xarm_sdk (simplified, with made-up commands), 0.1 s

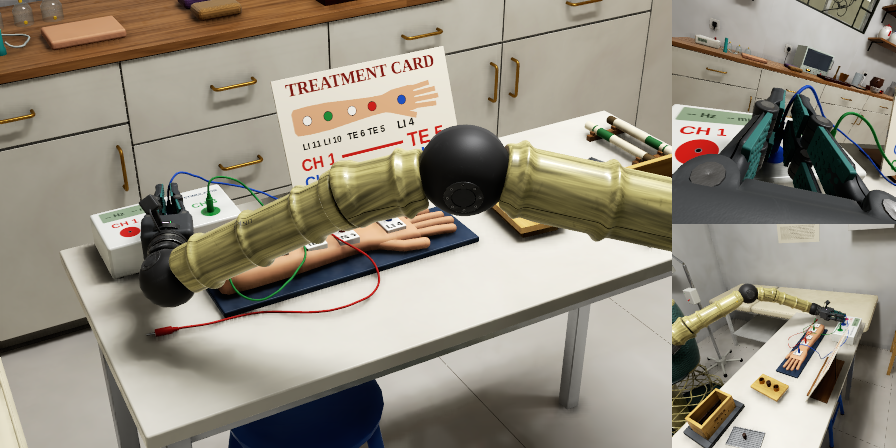R 1056 -493 112, 25 -97 2, -97 -25 0, 11. Camera 611 880 885, 10 -86 -51, -99 -10 -3
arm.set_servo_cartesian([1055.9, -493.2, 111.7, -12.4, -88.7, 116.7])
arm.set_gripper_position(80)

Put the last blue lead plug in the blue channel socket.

arm.set_servo_cartesian([1055.9, -494.4, 113.2, 75.5, -89.8, 28.7])
arm.set_gripper_position(0)
